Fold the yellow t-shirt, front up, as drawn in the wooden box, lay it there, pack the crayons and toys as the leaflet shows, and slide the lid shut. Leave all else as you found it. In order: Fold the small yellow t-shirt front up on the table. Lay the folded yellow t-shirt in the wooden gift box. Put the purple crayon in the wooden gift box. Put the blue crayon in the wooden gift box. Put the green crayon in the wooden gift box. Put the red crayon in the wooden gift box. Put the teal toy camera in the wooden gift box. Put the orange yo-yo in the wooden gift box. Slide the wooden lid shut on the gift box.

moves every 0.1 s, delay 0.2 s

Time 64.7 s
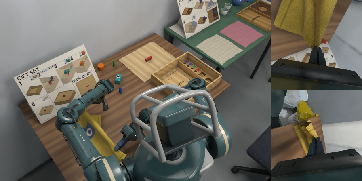C550 R477769380433550445462413468003e578732447 L425768443430571490441436451004e430708384

hold
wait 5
R503502502499500501500 L503502502499500501500
R506504504 L505503504499500502500
R508505506498500502500e513501500 L507505505498501503500
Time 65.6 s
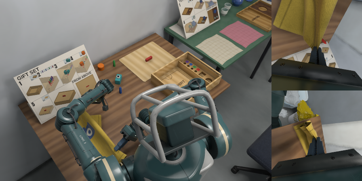C550 R477769380433549445462413468003e579733447 L425768443430571490441436451004e430708385

R508506507497500503500 L508506506498501503500
R509507508497500503500 L509508507498501503500
R510509508497500503500 L509508508498501504500
R511510508498499503500 L509509508498501504500
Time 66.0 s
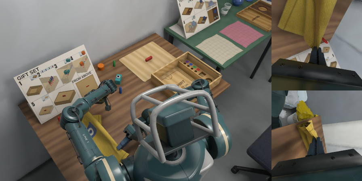C550 R480772383431545443465411472003e585735447 L428771445427568489443432453004e435711388

R511512508498499503500 L509511508498500503500
R511513509 L509512507498500503500e518508509
R511515509 L509513507
R510513509501500499500 L510513508
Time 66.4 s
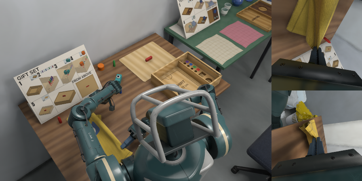C550 R484776386430541442468409474003e591740444 L431774448425565487446428455004e441714391

R510511508502500497500 L510512508499500501500
R511509508503500496500 L510510508
R511508509503500496500 L509508507499501501500
R509506508503500496500 L509508507499501501500
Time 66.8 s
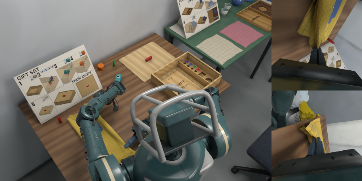C550 R489782391431545443465411472003e598742442 L436780452423563486448427457004e450720395

R508505507504500496500 L508507507499500502500
R507504506503500497500 L508505507
R507503505502500497500 L507503505
R504502503 L504502503
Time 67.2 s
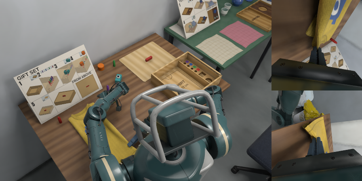C550 R492784393433550445461414468003e600740442 L439783455422561486449425458004e455723397

hold
R500500501
hold
hold
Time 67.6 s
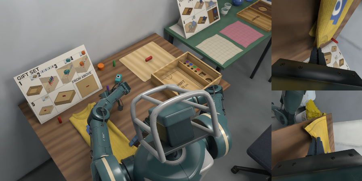C550 R494784394435552446459415467003e601739442 L440783456422561486449425458004e459725397

hold
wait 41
R500502500502500498500 L500501500
R500504500504500496500 L500503501
R500505499505500495500e489487507 L501506501500500499500
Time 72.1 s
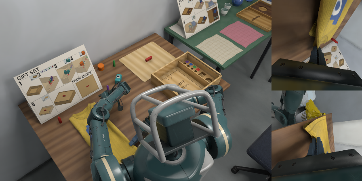C550 R494785395435554446459416466003e600739443 L440783456422561486449425458004e459725397

R500505499505500494500 L501506501501500499500
R500505500505500494500 L501506500501500499500
R500504500504500495510 L500505500501500499510
R499502500 L500502499
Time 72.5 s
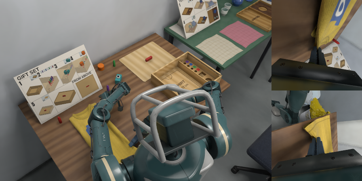C550 R494786394439561450453421461003e597735445 L441785456423562486448426457004e460726397

R499499499501500499512 L499499499500500499512
R499498499 L498497499
R499497499 L498497499500500500500
R500497501 L501497499
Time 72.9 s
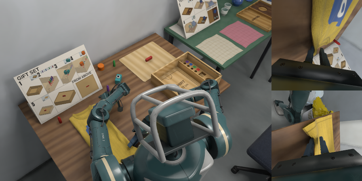C550 R493787394441565452450424459019e594733446 L440786456424563487447427457020e459726397

R502497502 L504497500
R505496504 L507496502
R508494506500500500503 L510494503500500500503
R510491508 L513492503
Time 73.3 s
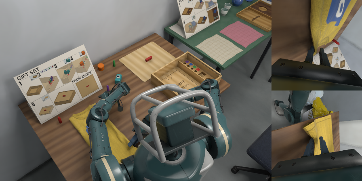C550 R494786395441565452450424459019e595732446 L441785456424563487447427457020e458725397

R510490508500500499505 L513490503501500499506
R509488508504500495500 L511488504503499495500
R507485507508500490507 L507485504505498491507
R503479507511500487500e482465509 L501479501507497487500e474475494
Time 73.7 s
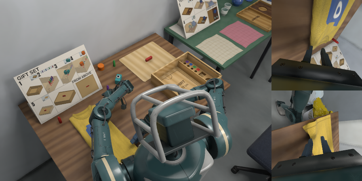C550 R498782398442566452449424458027e600730445 L446781457424564487446428456028e461724398

R500476507512500485507 L498475495508497484507
R496476507513500485500 L495475485508496483500
R492478508513500485509 L494478475507496482508
R489480510512500485500 L491480465507497482500
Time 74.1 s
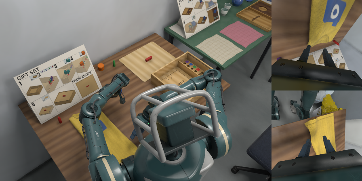C550 R499774401456582464437443448041e594717448 L447772456439579492436445447042e451715396

R487483512512500485500 L488482459507497482500
R487486512512500486500 L487485456505497482500e446492453
R488488513512500486500 L487489456504497482500e453495451
R490491512512500486500 L488492461503498483500e461501453
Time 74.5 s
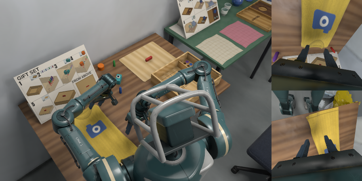C550 R495766405475595480427468439050e577704449 L443765442461592499427468440050e427708382

R492493510510500488500 L488495469503498484500
R496497506506500493500 L493498482501499489500
hold
hold
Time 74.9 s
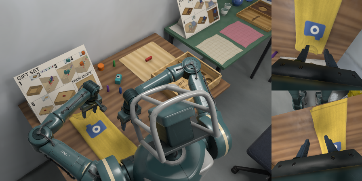C550 R491762409493600494423491436050e562695445 L438761427484599503424489436050e410708363

R500500500
hold
hold
R499500501500504500500 L497500496500503500500
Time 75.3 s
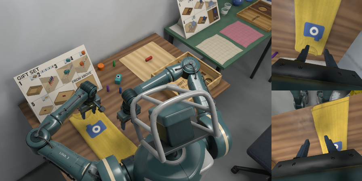C550 R491762410494600495423492436050e561694444 L438761426485599503423490437050e408708360

R498500502499507500500 L494500492500507499500
R497500503499510500500 L492501489500510499500
R497501504499511500500 L492501489500511499500
R497501504499511500500 L492501488500511499500
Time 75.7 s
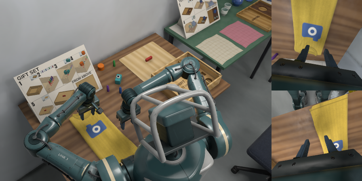C550 R490762410494600495419492441050e561694444 L437761424486599504419491442050e407709358

R496501504499512500500 L492501487499512498500
R495501504498513499500e499497499 L493501486499513498500
R495501505498514499500 L493501486500514498500
R495501505498515500500 L493502486500515498500
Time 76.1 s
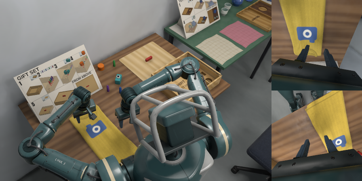C550 R489763412493600495411491456050e560694444 L433762419489599505410493456050e404710351

R494501505499516500500 L494502486499516498500
R494502505499517500500 L495502487499517498500
R493502505498517500500 L496502487499517497503
R492503506498518500500 L498503488500517497500
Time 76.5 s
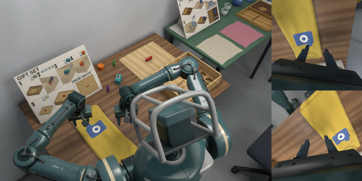C550 R486763414492600494402491480050e559693444 L431763413494600507402495481050e401711342

R492503507498518499500 L501504489500518498500e497500486
R492503507498518499500 L503504490500519498500
R491504506497518500500 L505504492500519498500
R489505506497519500500 L508505492501518498500
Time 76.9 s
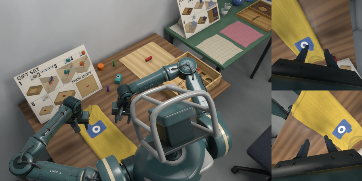C550 R483764417492599493401492506050e557694443 L431764408500600508400499506053e399712336

R488507507497518500500 L510507493502518498500
R486508507497518500500e491503498 L511508493503518497500
R485510507496518500500e491504498 L512509494503518497500
R485510506496517500500 L513510495503518498500
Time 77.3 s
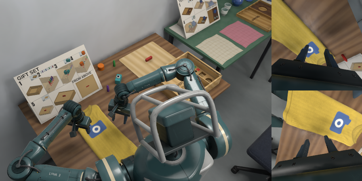C550 R478767419490599491405493530050e555696443 L434766405504599509404501529053e399713333

R486511505497517500500 L513511496503518498500
R486511504497517500500 L512511497503518498500
R487511503497517501500 L510511498503517498500
R490511502497515501500 L508511499503515498500
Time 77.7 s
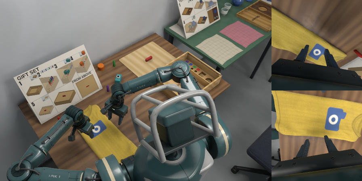C550 R472771422488599488415496553050e551698442 L439771403510599511415503553053e398716331

R493510501498513500500 L507510500502512498500
R495509500499509500500 L505509500501508499500
R496509499499505500500 L504509501501505500500
R496509499499503500500 L503509502501504501500
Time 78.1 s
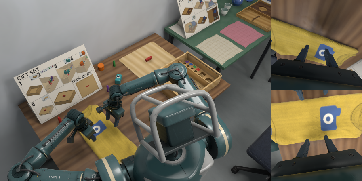C550 R468775422485598488428498569050e548701442 L442775403515598512428503569053e398718330

R496509499499503499500 L503509502501504501500
R497509499500504499500 L503508501500503500500
R498508499500503500500 L502508501500503500500
R498507499500503500500 L502507501
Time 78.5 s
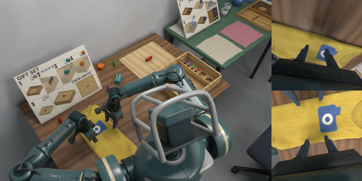C550 R467779422485598487432500573050e546703441 L444779404515598513432501574053e399719331

R498507499 L502507501501503501500
R498507499500502500500 L502506501e500499502
R499506499499502500500 L502506501500502500500e500497503
L501503501500501500500e500498502
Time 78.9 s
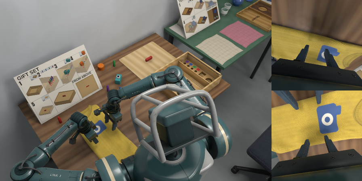C550 R466783421485598488435500576050e544705441 L445782404515598513435500576053e399720333

R500501500500501500500 Le500501500
hold
hold
R500504500 L500504500
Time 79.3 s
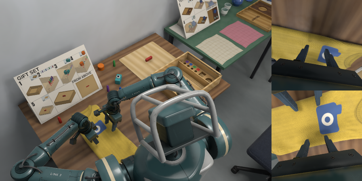C550 R466783421485598487436500577050e544705441 L445783404515598512436500577053e399720333

R500508499 L500508500
R500511499 L500511500
R501512499 L500511500
R501513500 L500511500
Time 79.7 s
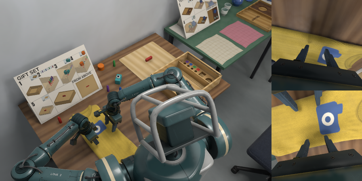C550 R466786421485598487436500577050e544707441 L445786404515598512436500577053e399721333

R501512500 L499511501
R500510500 L499510500
R500508499 L500508500
R500507499 L500506500500500500497
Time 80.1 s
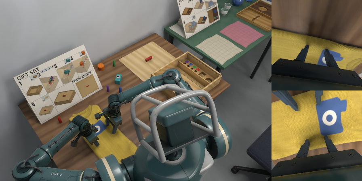C550 R466791421485598487436500577050e543710441 L445790404515598512436500577053e399723334

R500505500 L500505500500500500508
R500504500 L500504500
L500503500
hold
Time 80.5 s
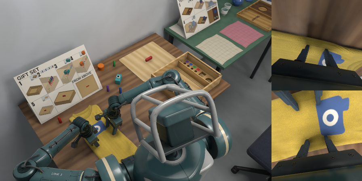C550 R466793421485598487436500577050e543711441 L445792404515598512436500577050e399724334

hold
R500503500
hold
hold
R500504500500500500493 L500503500500500500492
R500504500500500500490 L500503500500500500490
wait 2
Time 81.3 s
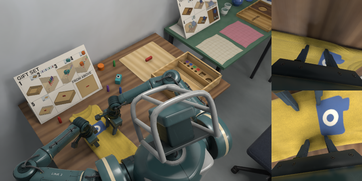C550 R466793421485598487436500577048e543711440 L445792404515598513436500577049e399724334

hold
R500504500500500500492 L500503499500500500492
hold
hold
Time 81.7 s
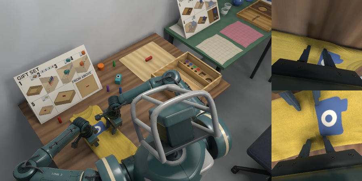C550 R466793421485598487436500577033e543711440 L445792404515598513436499577034e399724334

R501504501500500499503
R501504501500500499497 L500503500499500499496
hold
R500504500500499500496
hold
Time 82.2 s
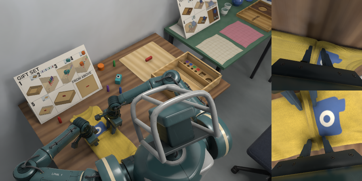C550 R466793421485598487437500577034e543711440 L445792404515598513436500577030e399724334

R500504501500500500493 L500503500500500500494
hold
hold
hold
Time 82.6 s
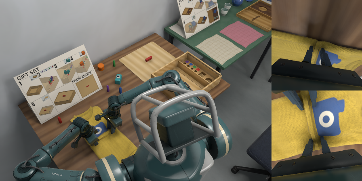C550 R466793421485598487436500577024e543711440 L445792404515598513436500577024e399724334

R501504500500500500496 L500503499499500500495
hold
hold
R501504501500500499493 L500503500500500500494
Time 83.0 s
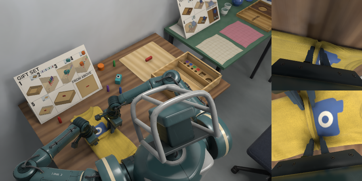C550 R466793421485598487436500577020e543711440 L445792404515598512436500577020e399724334

hold
hold
R500504500500500500496 L500503499500500500495
hold
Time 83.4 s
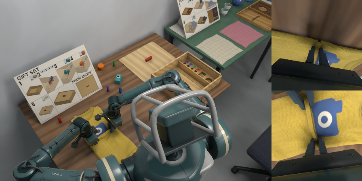C550 R466793421485598487436500577014e543711440 L445792404515598513436500577015e399724334

hold
hold
R501504501500500500494 L499503500499500499494
R501504501500500500494 L499503500499500499494
hold
